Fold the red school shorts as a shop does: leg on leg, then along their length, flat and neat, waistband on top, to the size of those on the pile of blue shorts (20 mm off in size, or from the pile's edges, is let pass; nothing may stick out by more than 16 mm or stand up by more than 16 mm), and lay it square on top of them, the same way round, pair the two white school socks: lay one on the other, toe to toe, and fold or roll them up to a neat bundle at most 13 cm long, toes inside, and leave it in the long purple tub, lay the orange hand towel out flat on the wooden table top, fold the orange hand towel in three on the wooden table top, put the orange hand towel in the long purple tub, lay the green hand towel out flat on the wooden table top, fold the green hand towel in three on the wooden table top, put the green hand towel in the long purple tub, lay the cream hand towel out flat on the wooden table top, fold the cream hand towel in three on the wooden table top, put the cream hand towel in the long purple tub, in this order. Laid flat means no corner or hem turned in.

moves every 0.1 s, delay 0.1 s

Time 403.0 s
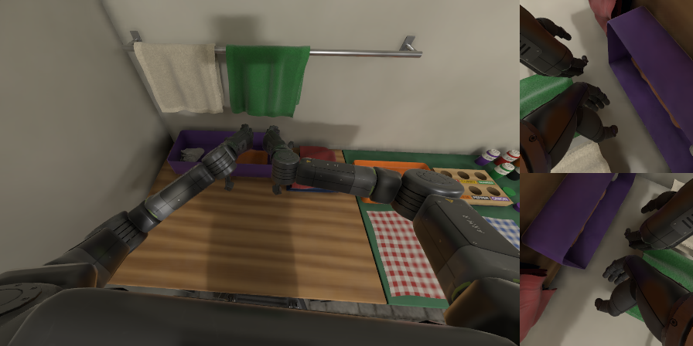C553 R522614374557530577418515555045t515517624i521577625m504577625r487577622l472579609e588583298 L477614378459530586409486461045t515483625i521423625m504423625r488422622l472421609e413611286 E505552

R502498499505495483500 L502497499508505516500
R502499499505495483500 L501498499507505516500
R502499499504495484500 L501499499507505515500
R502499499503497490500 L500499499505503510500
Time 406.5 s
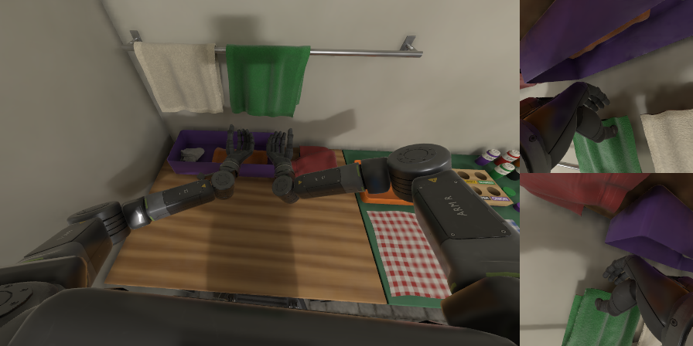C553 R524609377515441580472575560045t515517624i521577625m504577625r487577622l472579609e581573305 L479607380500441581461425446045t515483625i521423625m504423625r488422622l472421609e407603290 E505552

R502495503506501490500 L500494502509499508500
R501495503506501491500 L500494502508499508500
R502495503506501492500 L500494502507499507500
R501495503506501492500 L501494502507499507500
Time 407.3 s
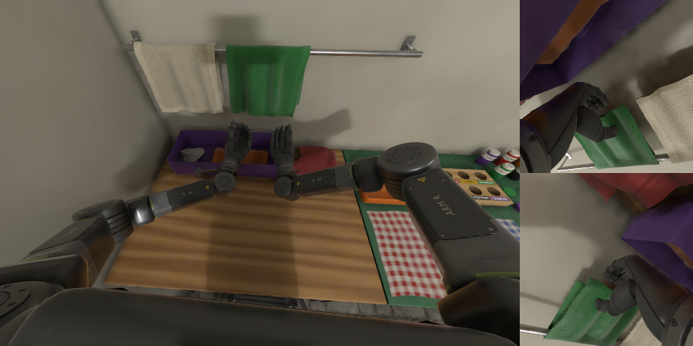C553 R524605380499425567493567574045t515517624i521577625m504577625r487577622l472579609e577574306 L479603382513426566479433428045t515483625i521423625m504423625r488422622l472421609e409603291 E505552

R502497500503501497500e501506498 L500497500
R501498499
hold
hold
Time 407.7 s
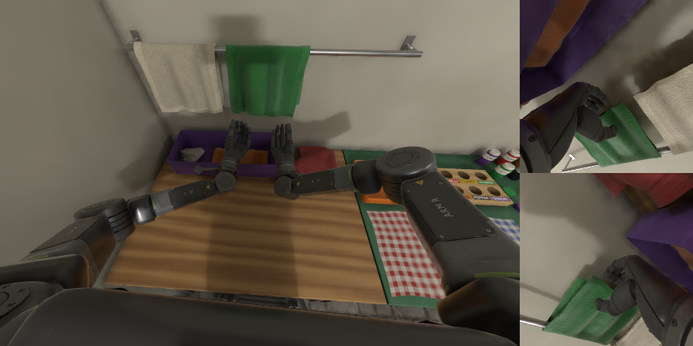C553 R525604380497423564496564576045t515517624i521577625m504577625r487577622l472579609e577576305 L479602382515423563482436426045t515483625i521423625m504423625r488422622l472421609e409603292 E505552

R501499503 L501498503
R501499507e500505498 L501498507
R501499510e501507497 L501498510
R502499511e500507498 L502499510
R502499511e499505498 L502499511
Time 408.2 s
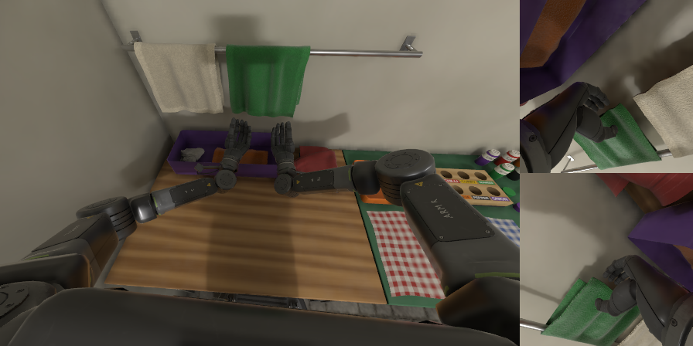C553 R525604383497423564496564576045t515517624i521577625m504577625r487577622l472579609e577577305 L479602385515423563482436426045t515483625i521423625m504423625r488422622l472421609e410603293 E505552

R502498511e499505498 L501498511
R501498511e498505498 L501498511
R501499510e498505499 L502498509
R502497508e498502500 L502497507
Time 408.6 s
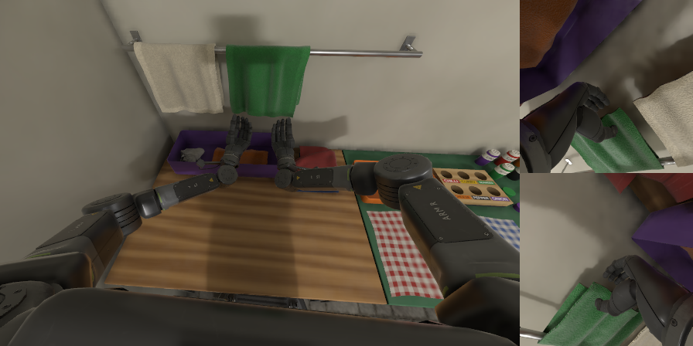C553 R525604388497423564496564577045t515517624i521577625m504577625r487577622l472579609e576580304 L479602390515423563482436426045t515483625i521423625m504423625r488422622l472421609e413602295 E505552

R501497506 L501497506
R501493504 L501494504
R500491503 L501491503
R501489502 L500489502
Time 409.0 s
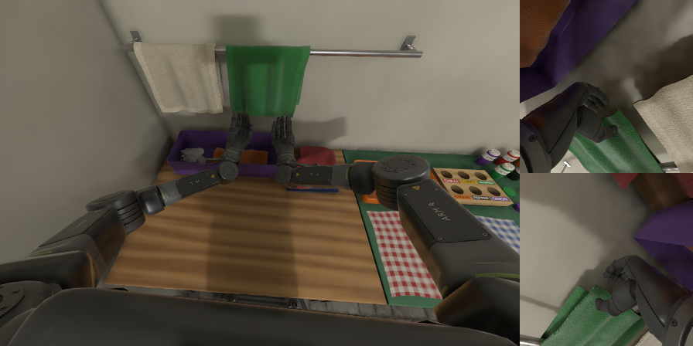C553 R526603391497423564496564576045t515517624i521577625m504577625r487577622l472579609e576580304 L480601393515424563482436426045t515483625i521423625m504423625r488422622l472421609e414601296 E505552

R501489501 L500489501
R501490500 L500490500
R501491500 L501492500
L500495499
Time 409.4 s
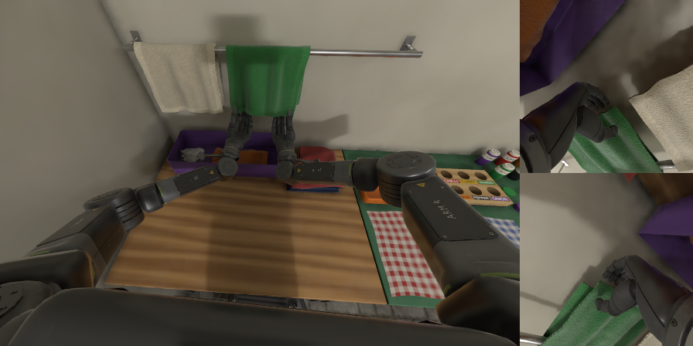C553 R526599392497423564496564576045t515517624i521577625m504577625r487577622l472579609e577578304 L480597394515424563482436426045t515483625i521423625m504423625r488422622l472421609e414600297 E505552

hold
L500498499
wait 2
R500498498t500505500i500495500m500495500r500494500l500494500 L501499498t500494500i500504500m500504500r500505500l500505500
R500498497 L501498497
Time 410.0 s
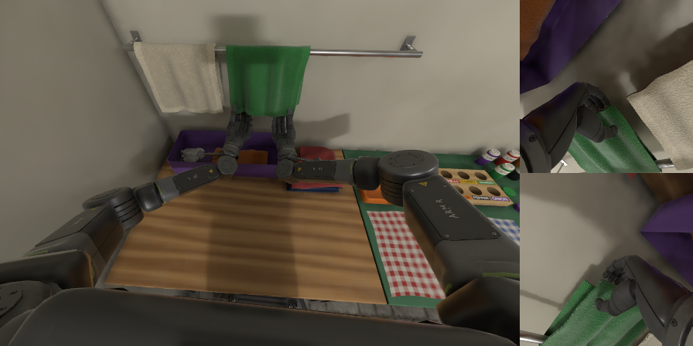C553 R526598392497423564496564576045t515517624i521577625m504577625r487577622l472579609e577577305 L480596394515424563482436426045t515483625i521423625m504423625r488422622l472421609e413600297 E505552

Rt500505500i500495500r500494500l500494500 Li500504500m500504500r500505500l500505500
R501498497t500504500i500495500m500495500r500494500l501494500 L500498497t500495499i500504500m500504500r500505500l500505500
R501497497t500504500i500495500r500494500l501495500 L500498497t500496500i500504501m500504501r500505500l500505500
R500497497t500504500i500495500m500495500r500494500l500495500 L500498497t500496500i500504500m500504500r500505500l500505500
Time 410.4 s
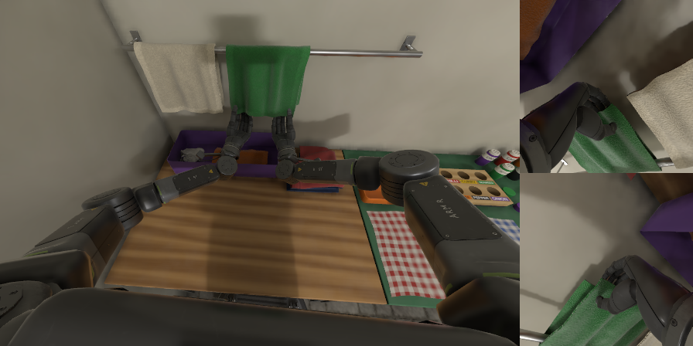C553 R526598391497423564496564576034t515522624i521571625m504571625r487569622l472571609e578577305 L480596393515424563482436426034t515477624i521428625m504428625r488428622l472427609e413600297 E505552

Rt500504500i500495500m500495500r500494500l500495500 L500498497t500497500i500505500m500505500r500505500l500505500
R500498497t500504500i500495500m500495500r500494500l500495500 L500498497t500496500i500506500m500505500r500505500l500505500
R500498497t500504500i500495500m500495500r500494499l500495500 L500498497t500496500i500505500m500505500r500505500l500505500
R500498497t500504500i500495500m500495500r500494499l500495500 L500498497t500496500i500505500m500505500r500505500l500505500
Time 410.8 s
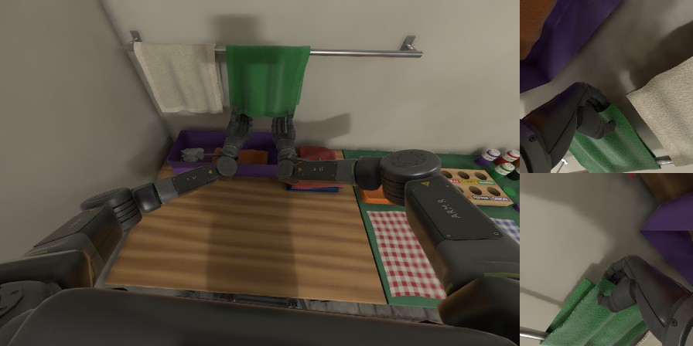C553 R526597391497423564496564576023t515527624i521565625m504565625r487562622l472565609e578577304 L480595393515424563482436426023t515472624i521434626m504433625r488435622l472433609e412600297 E505552

R500498497t500504500i500495500m500495500r500494500l500495500 L501498497t500496500i500506500m500505500r500505500l500505500
R501498497t500505500i500495500m500495500r500495500l500495500 L501497497t500496500i500505500m500505500r500506500l500505500
R501498497t500505500i500495500m500495500r500495500l500495500 Lt500496500i500506500m500505500r500506500l500505500
R500498497t500505500i500494500m500495500r500495500l500495500 L500498497t500496500i500506500m500505500r500506500l500505500
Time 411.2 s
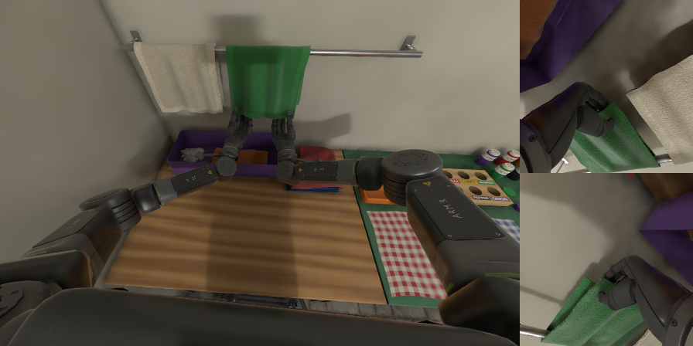C553 R526597390497423564496564576012t515532624i521559626m504558625r487554622l472559609e579576304 L480595392515424563482436426012t515467624i521441626m504440625r488441622l472440609e412600297 E505552

R500498497t500505500i500494500m500495500r500495500l500495500 L500498497t500496500i500506500m500505500r500506500l501505500
R500498497t500505500i500494500m500495500r500495500l500495500 L500498497t500495500i500507499m500505500r500506500l501505500
Rt500506500i500494499m500495500l501495500 Lt500495500i500507499m500505500r500506500l500505500
Rt500507499i500494498m500494499 Lt500494500m500506500l500505500
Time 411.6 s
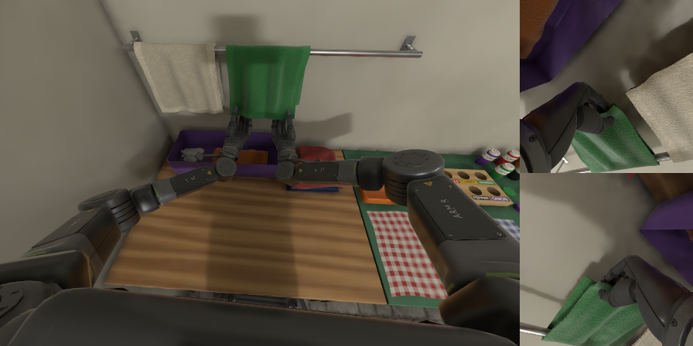C553 R526596389497423564496564576003t515535625i521553626m504553626r487549622l472552609e579576304 L480595391515424563482435426002t515464625i521447626m504446626r487449622l473446609e411600296 E505552

Rt500506499i500496499m500498499 Lt500493499i500506498m500506499
Rt501519494i498489496m500494497 Lt500490497i499507498m500502499
Rt503532486i497482492m501491494 Lt502476491i498514495m501505497
Rt505540479i497477489m501488493 Lt504465483i497521491m501508495
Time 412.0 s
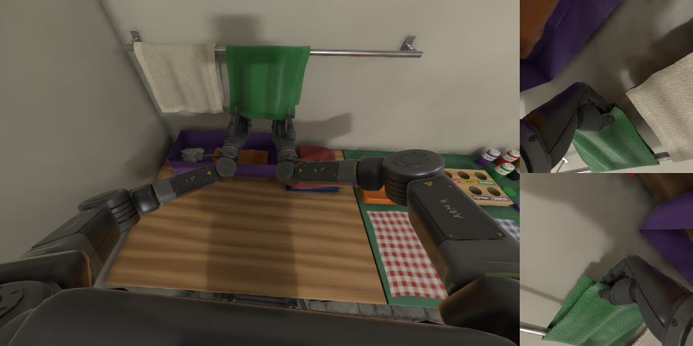C553 R526596389497423564496564576001t515536626i522552626m504552626r487547622l473549609e579576304 L480595391515424563482436426000t515463626i522448626m503450626r487453622l472451609e411600296 E505552

Lt505462480i497523489m501510494
Rt504539480
hold
hold
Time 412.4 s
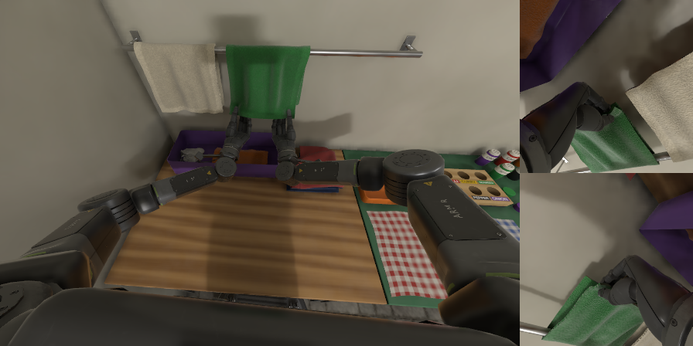C553 R526596389497423564496564576000t516537625i522551626m504553626r487547622l473549609e579576304 L480594391515424563482436426000t516460625i522449626m503451624r487453622l473451609e411600296 E505552

Lm502508496
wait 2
Lt504463481
Le502505497
Lm502509495e505514490
Le509521485
R501498499 Le511523483
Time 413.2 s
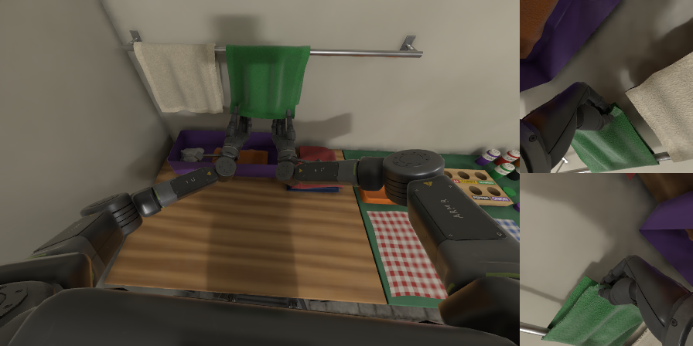C553 R526596389497423564496564576000t516537625i522551626m504553626r487547622l473549609e579576304 L480594391515424563482435426000t516459625i522448626m502451625r487453622l473451609e412602294 E505552

Le513523483
Le515522483
Le517520483
Le519520483
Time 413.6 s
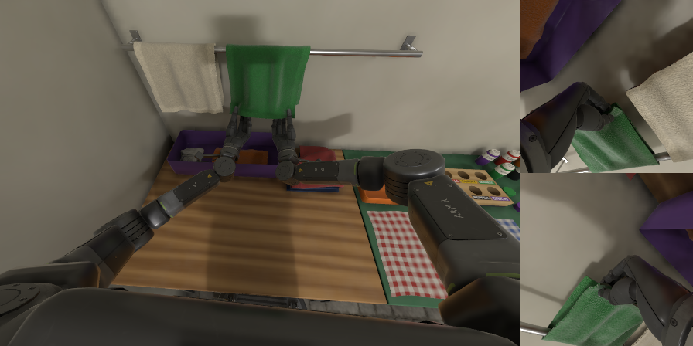C553 R526596389497423564496564576000t516537625i522551626m504553626r487547622l473549609e579576304 L480594391515424563482436426000t516459625i522448626m502452625r487453622l473451609e419614286 E505552

Le516515487
hold
hold
hold
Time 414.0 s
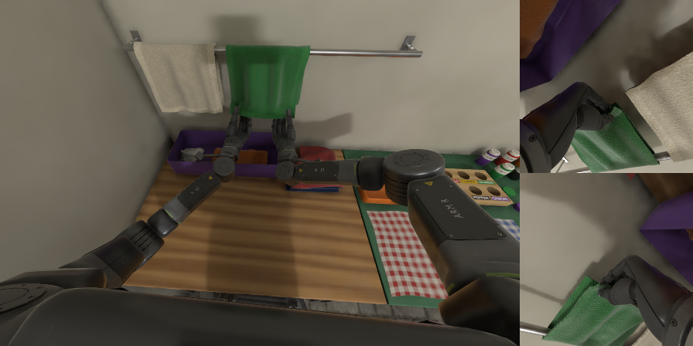C553 R526596389497423564496564576000t516537625i522551626m504553626r487547622l473549609e579576304 L480594391515424563482436426000t516459625i522448626m502452625r487453622l473451609e423618282 E505552

hold
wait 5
R500498494 L500497494
R499496489499500499500 L499495490
R499495485 L499494486499500501500
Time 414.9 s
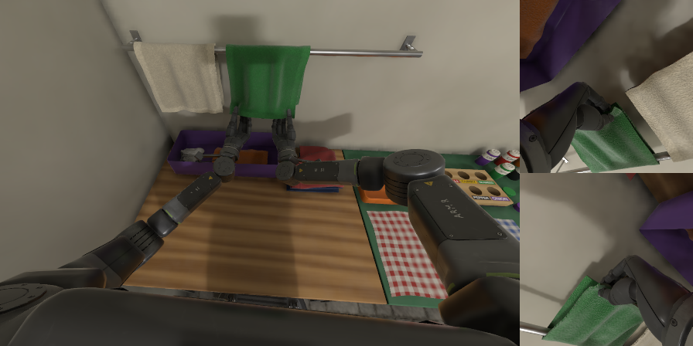C553 R525596388497424564496565576000t516537625i522551626m504553626r487547622l473549609e581576304 L480594390515424563482435426000t516459625i522448626m502452625r487453622l473451609e422618281 E505552

R499494484499500500500 L499493485
R499493483 L499493484499500500500
R499492482499500500500 L499492483498500500500
R499491481499500500500e508493499 L499490482
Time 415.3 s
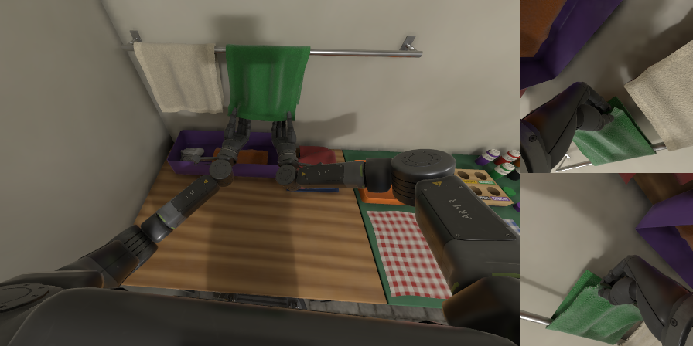C553 R525594383497425566496566575000t516537625i522551626m504553626r487547622l473549609e583575304 L479592385515425564483434427000t516459625i522448626m502452625r487453622l473451609e419618279 E505552

R498490480499500500500e507492500 L499489482498500501500
R499488479498500500500 L498488481
R499488479498500500500 L499486481498500501500
R498485479498500500500 L499484480498500500500
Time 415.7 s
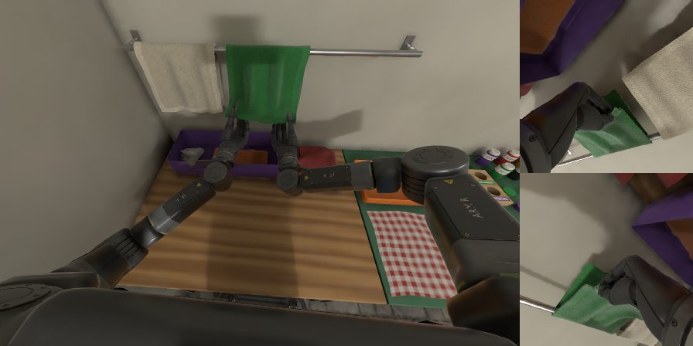C553 R524591375497427568496568573000t516537625i522551626m504553626r487547622l473549609e587572303 L478588378516427566483432429000t516459625i522448626m502452625r487453622l473451609e414617277 E505552

R499483479498500500500 L498482480498499500500
R498481479497500500500 L498480480497499500500
R499479479497500500500 L498478479497499501500
R499476480497500500500 L499477480497499501500
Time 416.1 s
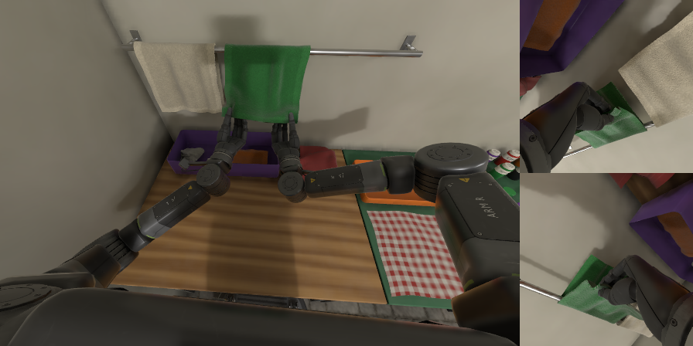C553 R524585367496429571496571571000t516537625i522551626m504553626r487547622l473549609e591569302 L478582370516430569484429431000t516459625i522448626m502452625r487453622l473451609e409615276 E505552

R499474480497500500500e505485500 L499477481497499501500
R499474482497501500500e504484501 L499475483497499500500
R499473483497500500500e504485500 L499474484497499501500
R499473485497500500500e504486500 L499474486497498501500
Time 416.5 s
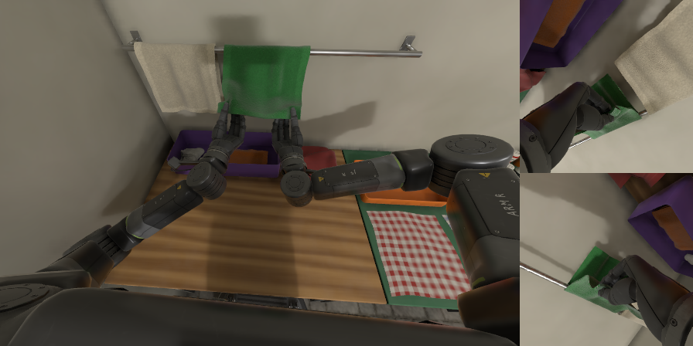C553 R523575359496433574497574567000t516537625i522551626m504553626r487547622l473549609e593563302 L477573363516433573486426435000t516459625i522448626m502452625r487453622l473451609e406612278 E505552

R499472487497500500500e505485500 L499474487497498501500
R500471488497500500500e503483500 L499472488496499500500
R500471488496500500500 L499471489496499500500
R500471489496500500500 L500472491496499501500
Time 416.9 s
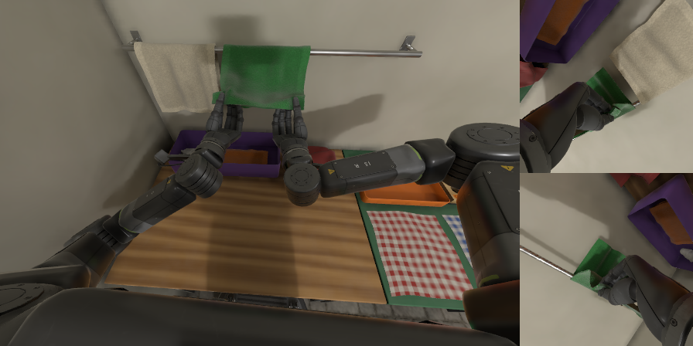C553 R523563353496437578497578563000t516537625i522551626m504553626r487547622l473549609e596555302 L476561357515438577488422439000t516459625i522448626m502452625r487453622l473451609e407608285 E505552

R499471491496500500500 L500472492497499501500
R500471494497501500500 L500472494497499500500
R500472495497500500500 L500473495497499500500
R500473497497500500500 L500475498497499501500
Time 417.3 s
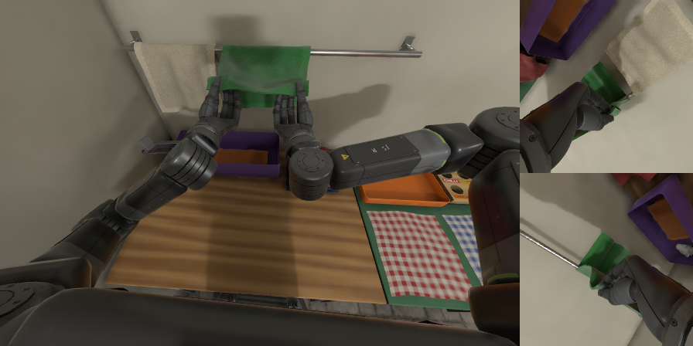C553 R522551351496442581497581558000t516537625i522551626m504553626r487547622l473549609e596548302 L476550355514442580490419443000t516459625i522448626m502452625r487453622l473451609e411602294 E505552

R501475498498500500500 L500476499
R501476499498500499500 L500476499498499500500e513488518
R500477500498500500500 L500477499497499500500
R500478500498500500500 L501479499
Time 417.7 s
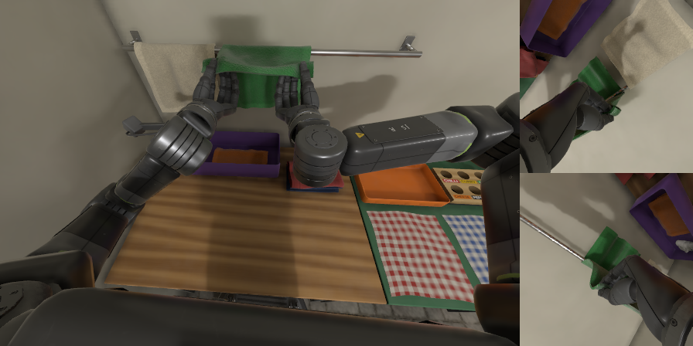C553 R522542350496445583497584555000t516537625i522551626m504553626r487547622l473549609e597542301 L476541355514445582491416446000t516459625i522448626m502452625r487453622l473451609e416597302 E505552

R500480500498500500500 L501481500498500500500
R501481500 L500483500
R501483500499500500500 L500484500499500500500
R501484500499500500500 L500485500499500501500
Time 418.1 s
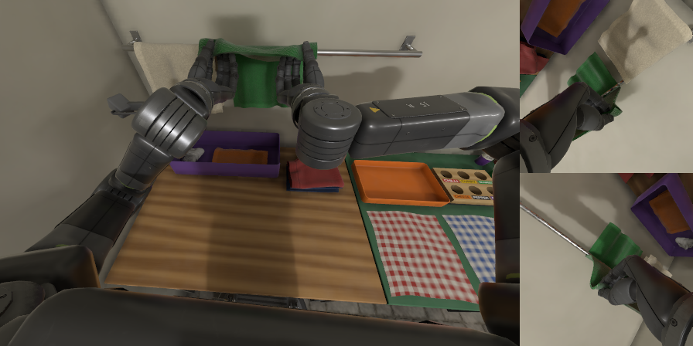C553 R523534351496447585497585553000t516537625i522551626m504553626r487547622l473549609e597538300 L476534355514447584491415448000t515459625i522448626m502451625r487453622l473451609e419591307 E505552

R500487500499500500500 L500487500
R500492500499500500500 L500492500
hold
hold
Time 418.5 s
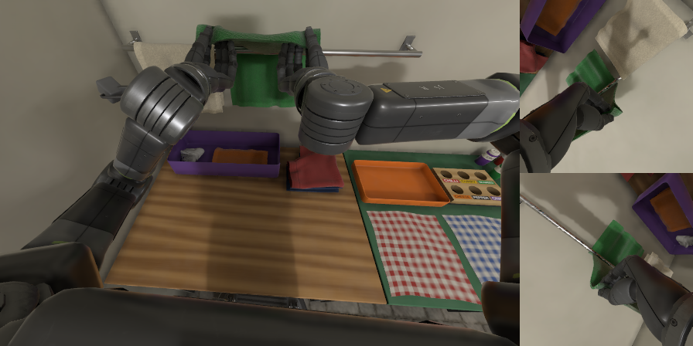C553 R523530351496448586497586551000t516537625i522551626m504553626r487547622l473549609e597536299 L476530356514448584492414449000t515459625i522448626m502451625r487453622l473451609e420588309 E505552

R500499498
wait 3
L499499499
hold
hold
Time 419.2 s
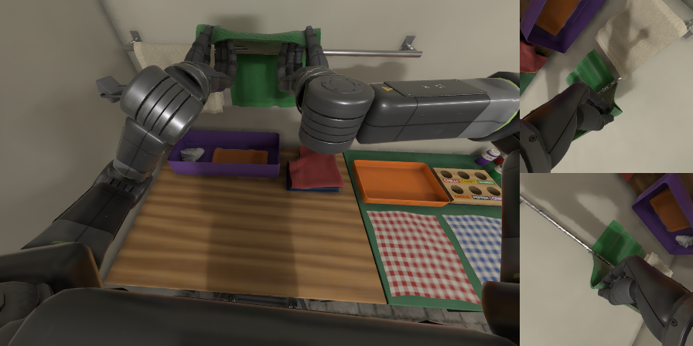C553 R523530351496449586497586551000t516537625i522551626m504553626r487547622l473549609e597536299 L476530356514448584492414449000t515459625i522448626m502451625r487453622l473451609e420588309 E505552

hold
B497499500
B488498500
B474495500
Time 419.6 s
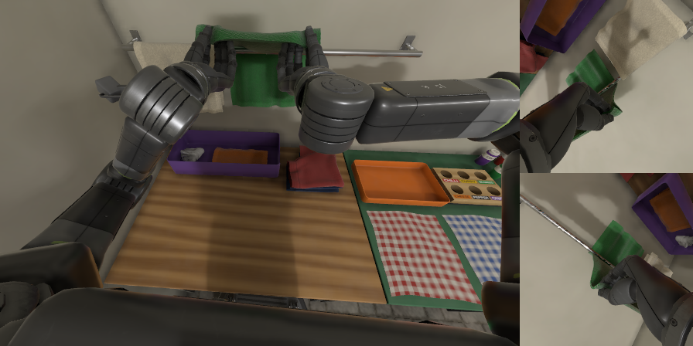C553 R523530351496449586498586551000t516537625i522551626m504553626r487547622l473549609e597536299 L476530356514448584492414449000t515459625i522448626m502451625r487453622l473451609e420588308 E505552

B461493500
B451490500
L502497493500500500500i496523489 B443489500
B440488500
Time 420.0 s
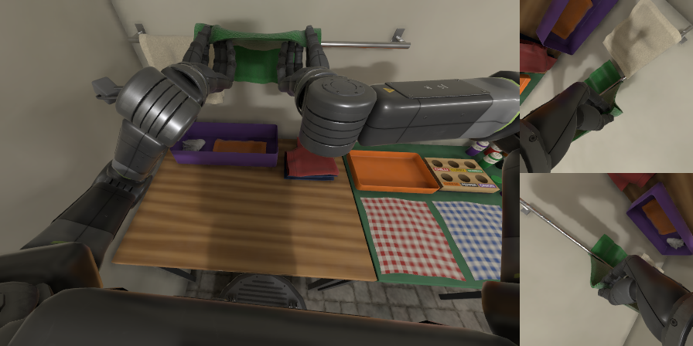C553 R522530350496448586498586552000t516537625i522551626m504553626r487547622l473549609e597535302 L476530354514448584492415449000t515459625i522448626m502451625r487453622l473451609e420588311 E505552

L501500502 B439489501
B442489501
B449490500
B458492500
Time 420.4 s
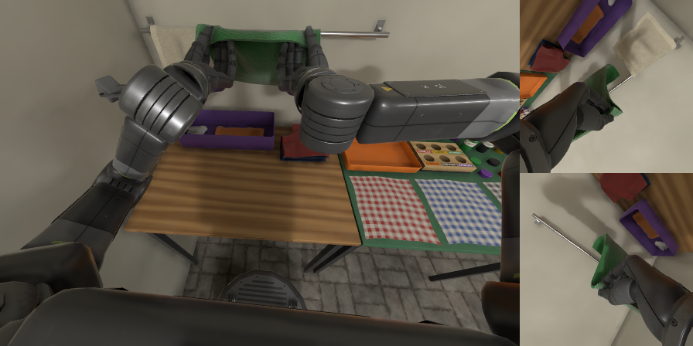C553 R523530352496448586497586552000t516537625i522551626m504553626r487547622l473549609e597536303 L476530356514448584492414449000t516459625i523448626m502451625r487453622l473451609e420588312 E505552

B469494500
B482497500
hold
hold
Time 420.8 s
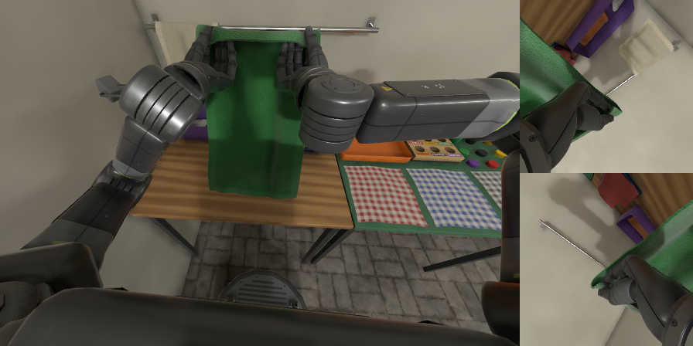C552 R523529352496448585497586552000t516537625i522551626m504553626r487547622l473549609e597536302 L476529356514448584492414449000t516459625i523448626m502451625r487453622l473451609e420588311 E505552

hold
hold
hold
hold
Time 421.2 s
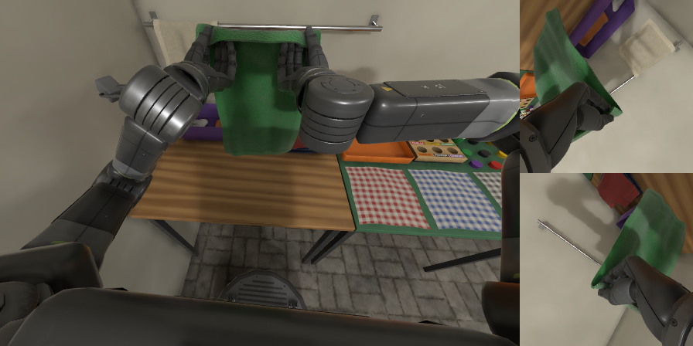C553 R523530351496449586498586551000t516537625i522551626m504553626r487547622l473549609e597536299 L476530356514449585492414450000t516459625i523448626m502451625r487453622l473451609e420588308 E505552

hold
hold
hold
R500499499 L500499499
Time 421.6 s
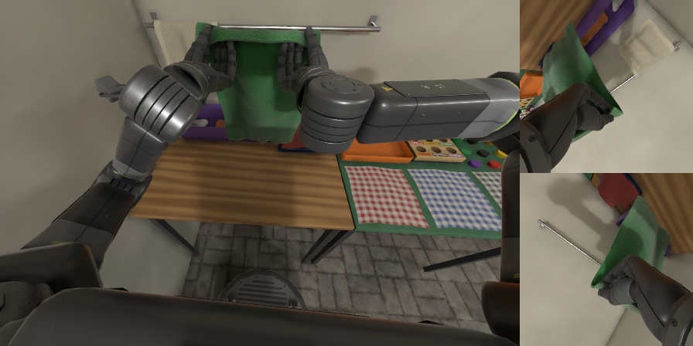C553 R523530351496449586497586551000t516537625i522551626m504553626r487547622l473549609e597536299 L476530356514449585492414449000t516459625i523448626m502451625r487453622l473451609e420588309 E505552

hold
hold
hold
hold
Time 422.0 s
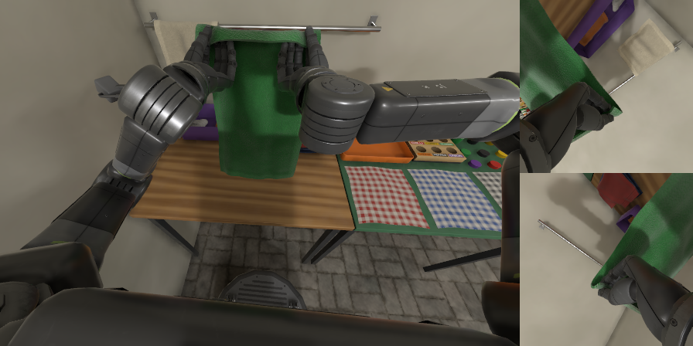C553 R523530351496449586497586551000t516537625i522551626m504553626r487547622l473549609e597535300 L476530356514449585492414449000t516459625i523448626m502451625r487453622l473451609e420588309 E505552

hold
hold
hold
hold
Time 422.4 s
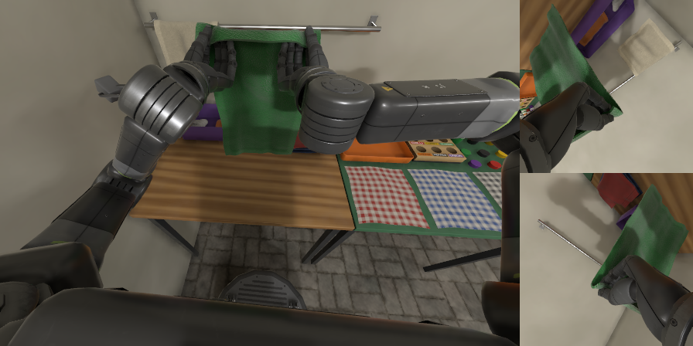C553 R523530351496449586497586551000t516537625i522551626m504553626r487547622l473549609e597535299 L476530356514449585492414449000t516459625i523448626m502451625r487453622l473451609e420588309 E505552

hold
hold
hold
hold
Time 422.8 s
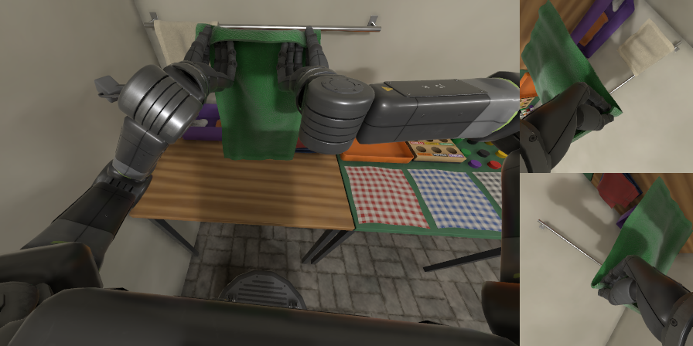C553 R523530351496449586497586551000t516537625i522551626m504553626r487547622l473549609e597536299 L476530356514449585492414449000t516459625i523448626m502451625r487453622l473451609e420588309 E505552

hold
hold
hold
hold
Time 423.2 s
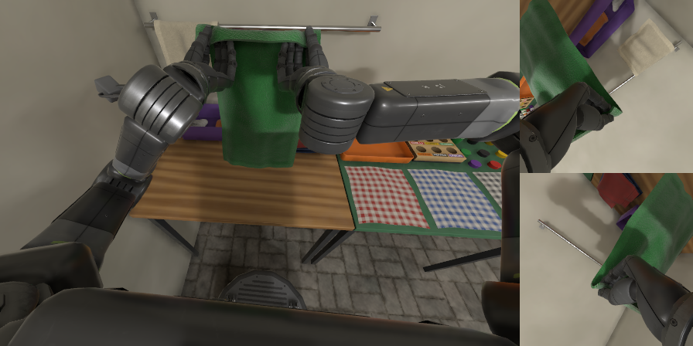C553 R523530351496449586497586551000t516537625i522551626m504553626r487547622l473549609e597536299 L476530356514449585492414449000t516459625i523448626m502451625r487453622l473451609e420588309 E505552

hold
hold
hold
hold
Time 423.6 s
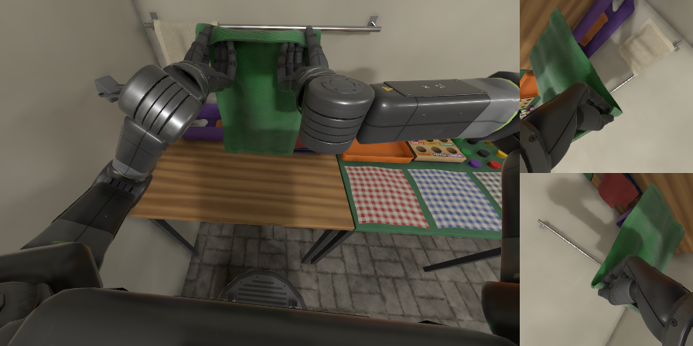C553 R523530351496449586497586551000t516537625i522551626m504553626r487547622l473549609e597536299 L476530356514449585492414449000t516459625i523448626m502451625r487453622l473451609e420588309 E505552

hold
hold
hold
hold
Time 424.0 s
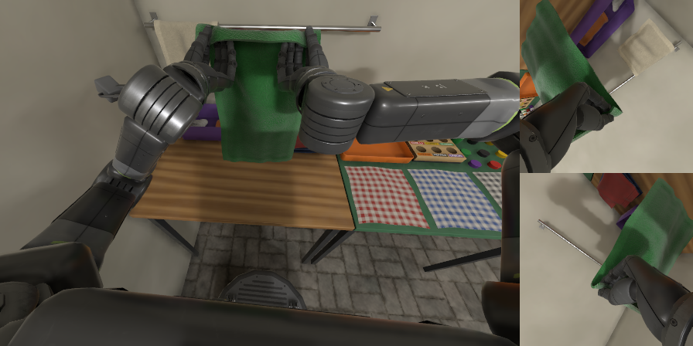C553 R523530351496449586497586551000t516537625i522551626m504553626r487547622l473549609e597536299 L476530356514449585492414449000t516459625i523448626m502451625r487453622l473451609e420588309 E505552

hold
hold
hold
hold
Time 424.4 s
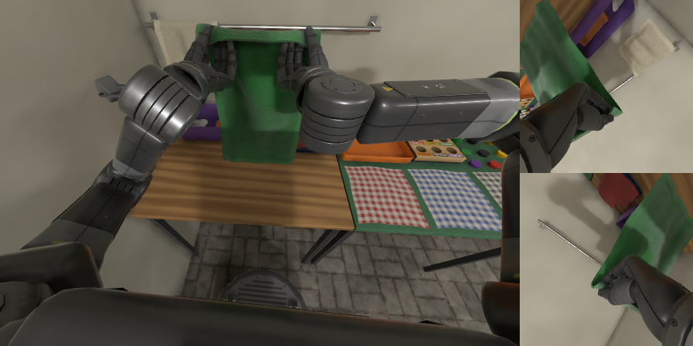C553 R523530351496449586497586551000t516537625i522551626m504553626r487547622l473549609e597536299 L476530356514449585492414449000t516459625i523448626m502451625r487453622l473451609e420588309 E505552

hold
hold
hold
hold
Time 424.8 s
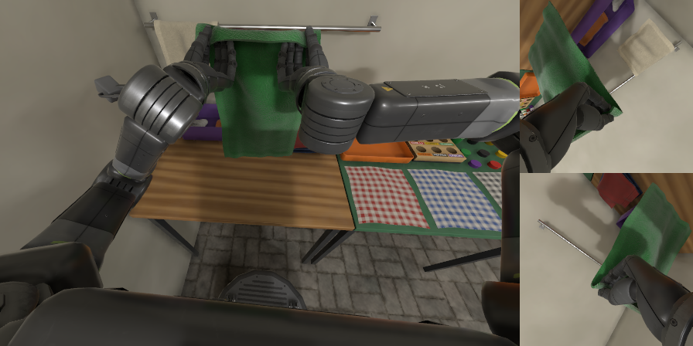C553 R523530351496449586497586551000t516537625i522551626m504553626r487547622l473549609e597536299 L476530356514449585492414449000t516459625i523448626m502451625r487453622l473451609e420588309 E505552

hold
hold
hold
hold
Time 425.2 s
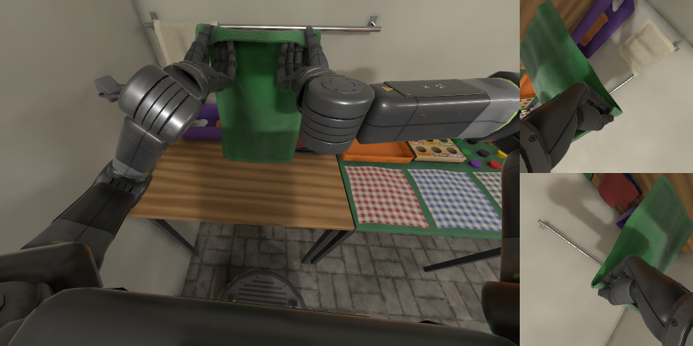C553 R523530351496449586497586551000t516537625i522551626m504553626r487547622l473549609e597536299 L476530356514449585492414449000t516459625i523448626m502451625r487453622l473451609e420588309 E505552

hold
hold
hold
hold
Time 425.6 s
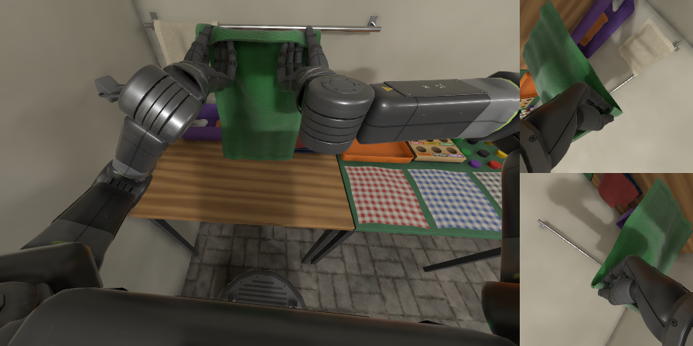C553 R523530351496449586497586551000t516537625i522551626m504553626r487547622l473549609e597536299 L476530356514449585492414449000t516459625i523448626m502451625r487453622l473451609e420588309 E505552

hold
hold
hold
hold
